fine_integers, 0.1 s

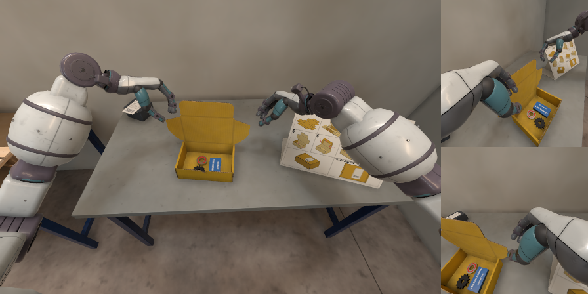R 700 -126 1054, 0 59 -80, 100 -1 -1, 31, tips 21 32 153, 30 83 155, 6 83 154. L 643 227 1106, -12 -41 -90, -84 53 -13, 30, tips 22 -33 153, 30 -83 154, 6 -83 154. Base. Head 3 49. Camera 158 5 1497, 65 4 -76, 6 -100 0
70015,-12564,105420,-18690,-18408,-6061,3063,2128,3224,15333,2996,8321,15469,595,8333,15444,64335,22744,110585,13166,-24671,4530,2983,2151,-3288,15316,2959,-8307,15438,589,-8316,15402,0,0,0,604,8593

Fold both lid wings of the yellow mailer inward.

70011,-12581,105361,-18691,-18424,-6063,3011,2180,3220,15267,2993,8298,15414,597,8269,15455,66002,25539,109234,14797,-23143,5035,2976,2176,-3296,15329,2957,-8285,15415,588,-8324,15398,-11,-1,1,601,8592
